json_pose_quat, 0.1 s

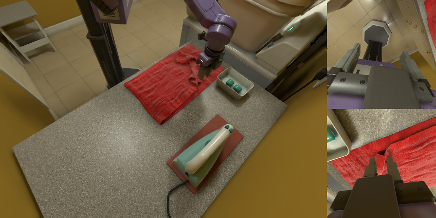R 534 -520 85, 2 1 -100, -81 -59 -2, 26. L 358 -29 310, 0 0 -100, 0 -100 0, 94. Camera 351 -990 586, 2 49 -87, 100 5 5
{"right": {"position": [0.534, -0.520, 0.085], "rotation": [0.009, -0.892, 0.453, -0.005], "gripper": 0.026}, "left": {"position": [0.358, -0.029, 0.310], "rotation": [0.000, -1.000, 0.000, 0.000], "gripper": 0.094}}

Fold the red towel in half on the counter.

{"right": {"position": [0.523, -0.508, 0.062], "rotation": [0.018, -0.827, 0.562, -0.016]}, "left": {"position": [0.358, -0.028, 0.310]}}
